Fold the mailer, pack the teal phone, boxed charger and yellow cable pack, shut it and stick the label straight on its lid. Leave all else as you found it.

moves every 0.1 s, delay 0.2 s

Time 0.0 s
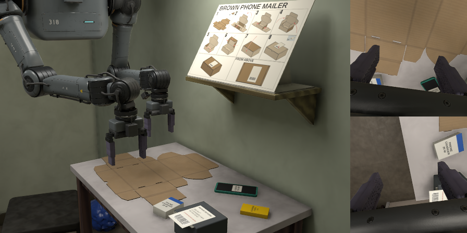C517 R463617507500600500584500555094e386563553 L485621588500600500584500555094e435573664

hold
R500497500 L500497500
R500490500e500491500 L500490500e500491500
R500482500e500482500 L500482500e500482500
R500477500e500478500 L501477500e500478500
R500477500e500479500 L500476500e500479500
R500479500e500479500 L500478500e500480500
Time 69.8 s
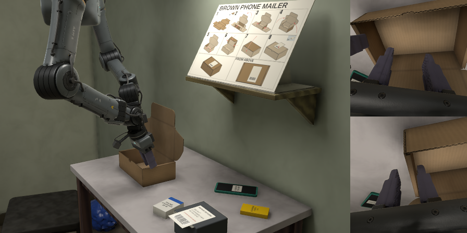C517 R478645569530594517449501586030e419553492 L464635598522598497480507598050e424557679

R494479460502500506500 L456495532500489498500
R494480459502500506500 L455496533500489499500
R495481461501500505500 L454496531500490499500
R497488476 L454495531500490499500
R499497492500500502500 L457496530501490499500
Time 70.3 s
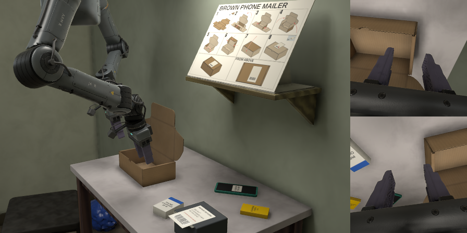C517 R474632548520596520449493586050e414541476 L439632616525597502459509591050e430546697

L472498522501494499500
L490500508501498500500
R500500500
hold
hold
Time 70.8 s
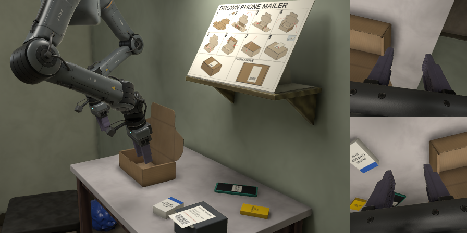C517 R474630544518596520450491586050e414537472 L426630626527596505449509586050e448540694

L500500500
hold
R499500500 L500500501 B500499502
R498500500 L500500501500501500500 B500498504
R497500500500501500500 L500500501500502500500 B501497506
R496500500500502500500 L501500502500502500500e507496500 B501497508
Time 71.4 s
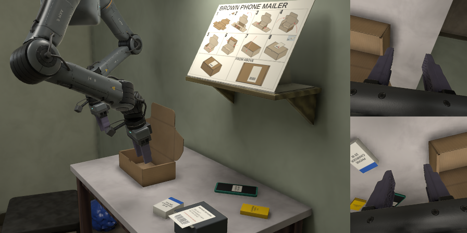C517 R473630545518596520449491586050e414537472 L425630627526596506449508586050e447540694

R495500499500503500500 L502500503500502500500e507495501 B501496511
R493501499500503500500 L502500504500502500500e503496502 B501495513
R492501499500503500500 L500501504500503500500e497499504 B502494514
R492500499500503500500 L501501505500503500500e493500506 B502493515
R492500499500503500500 L501500505500503500500e491500507 B502492517
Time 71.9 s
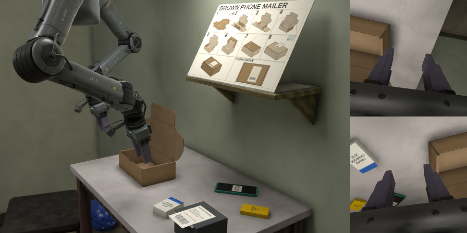C517 R473630545518596520450491586050e417536469 L425630626527596506449509586050e447538694

R491500499500504500500 L501500505500504500500e493499507 B502492519
R491500499500504500500 L502500506500504500500e496497507 B502491521
R490500500500504500500 L503500507500505500500e497496507 B502491522
R489500498500504499500 L503500506500505500500e497495507 B503491522
R488500499500505500500 L502500507500504500500e497495507 B503490522
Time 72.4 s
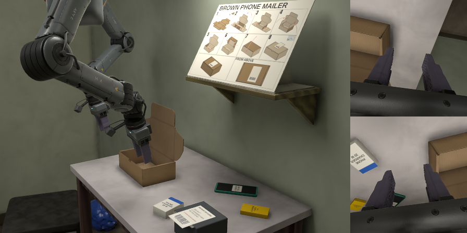C517 R473630545518596520449491586050e423535465 L425630627526596506449508586050e437538696

R490500499500505500500 L502500507500504500500e497494507 B503490523
R489500499500505500500 L502500506500505500500e497494507 B502490524
R488500500500505500500 L502500507500505500500e497493507 B502490524
R488500499500505500500 L502500507500505500500e497493508 B503490523
R489500499500504500500 L503500507499505500500e498493507 B503490522
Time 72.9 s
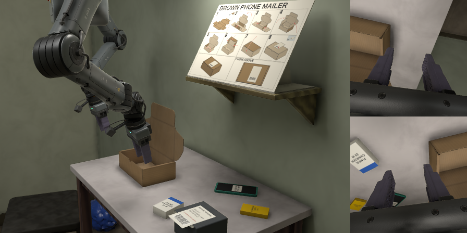C517 R473630545518596520450491586050e432533461 L425630626526596506450508586050e428535698

R490500499500504500500 L503500507500504500500e498494507 B502490522
R489500499500504500500 L502500506500504500500e497494506 B502491522
R490500499500504500500 L501500505500504500500e497494505 B502491521
R492500500500504499500 L502500507500504500500 B503492519
R491501499500504500500 L502500505500504500500 B502492518
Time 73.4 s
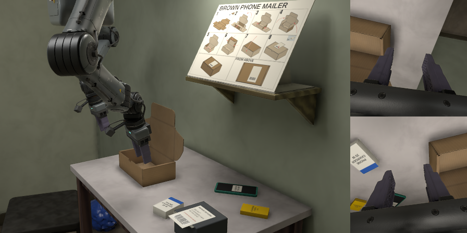C517 R473630544518596520450491586050e441532458 L425630626526596506450509586050e419531698

R491501500500503500500 L501500505500503500500 B502493517
R493500499500503500500 L501500504500503500500 B502494515
R494500499500503500500 L501500504500503500500 B501495513
R495500500500502500500 L501500504 B501495511
R495500499500502500500 L500500502500501500500 B501496509
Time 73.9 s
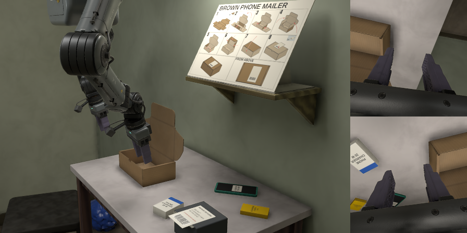C517 R473630545518596520450491586050e448532457 L425630627526596506450508586050e413528697

R497500500 L502500502500502500500 B501497507
R498500500 B500498505
R498500500
hold
hold
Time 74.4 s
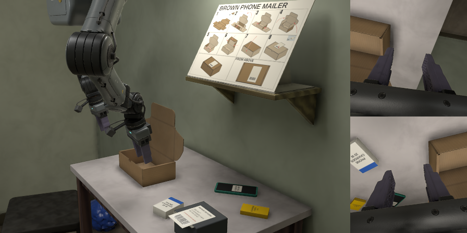C517 R473630545518596520449491586050e451532457 L425630626526596506450508586050e409527696

hold
hold
R521509498497506504540
R543517495493513509540
R554518493491516510540e490529531
R552517492491516510539
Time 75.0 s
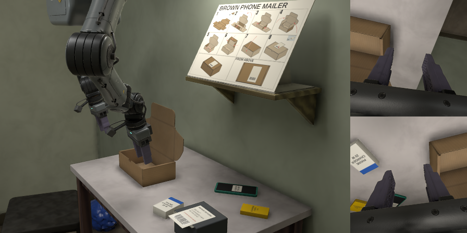C517 R476632544516597518452491588050e452533458 L425630626526596506450508586050e409527696

R549516496493515509500
R551513501495515507500
R551509506496515505500
R551506510498515503500
R553505513499515501500
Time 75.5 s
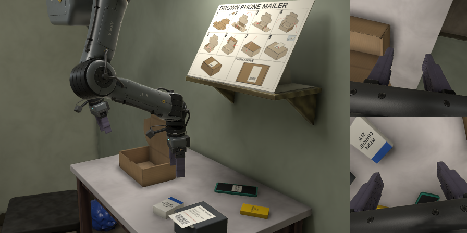C517 R505641541503600502482498598092e447552483 L425630626526596506450508586050e409527696

R553504514499515500500
R554503515500516499500
R553504515500515499500
R548508514500513500500
R543513514500511500500
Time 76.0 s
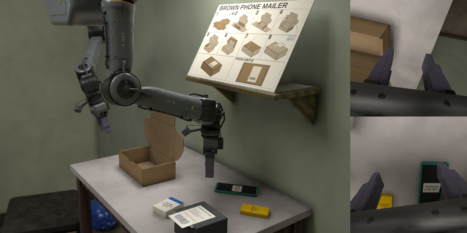C517 R534644548500600500511500599092e463561506 L425630626526596506450508586050e409527696

R533522514
R524529513500502499500
R516527509
R511520506
R505511503
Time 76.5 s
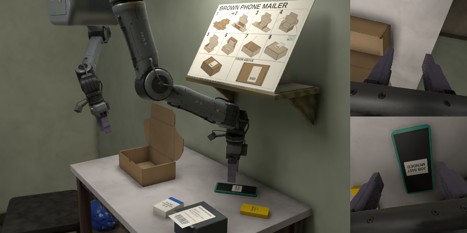C517 R555654556499600500527500596092e486559517 L425630626526596506450508586050e409527696

R501503501
hold
hold
R500512501
R501523502500500500497
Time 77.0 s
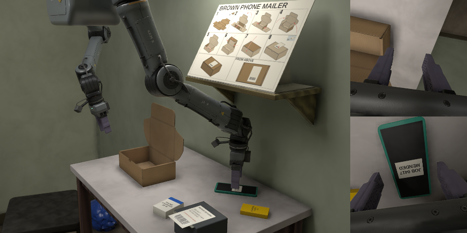C517 R558659557500600500527500596092e491557520 L425630626526596506450508586050e409527696

R501520502
R500511500
R499505499
hold
R501500501500499500497
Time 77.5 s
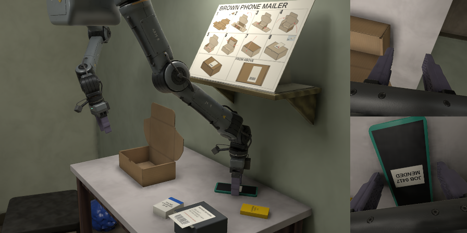C517 R558667558500600500527500596092e497555525 L425630626526596506450508586050e409527696

hold
R500500500500500500497
hold
R500500500500500500497
R500500500
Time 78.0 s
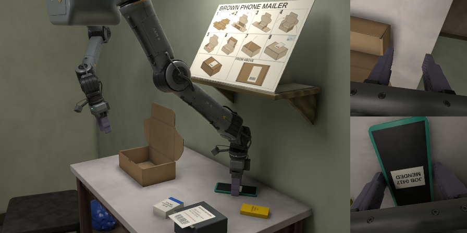C517 R558667558500600500526500597083e497555525 L425630626526596506450508586050e409527696

R500500500500500500497
hold
R500500500500500500497
hold
R500500500500500500497
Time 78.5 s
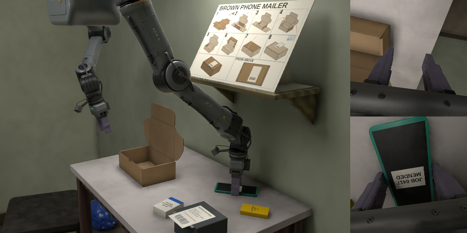C517 R558667558500600500526500596077e497555525 L425630626526596506450508586050e409527696

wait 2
R500491500
R499481500
R494470496e478509477
R488462492e470511474
R481461487500496500500
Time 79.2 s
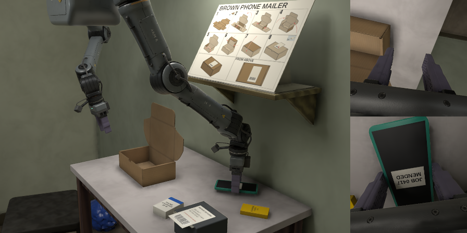C517 R558665558500600500526500596075e494556523 L425630626526596506450508586050e409527696

R475466486500489500500
R471477487499477500500
R469487490500466500500
R468493492500459501500
R467496493500456501500
